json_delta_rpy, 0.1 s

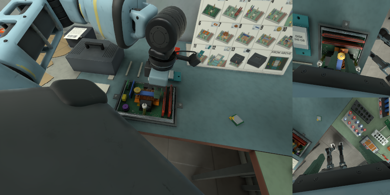R 387 -192 316, 0 0 -100, 0 -100 0, 110. L 419 203 66, 0 1 -100, -86 -51 0, 22. Base. Head 43 54. Camera 198 50 398, 43 40 -81, 69 -73 0

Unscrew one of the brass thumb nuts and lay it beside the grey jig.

{"left": {"rotation": {"roll": 0.0, "pitch": 0.0, "yaw": 11.5}, "grip": 0.00}}
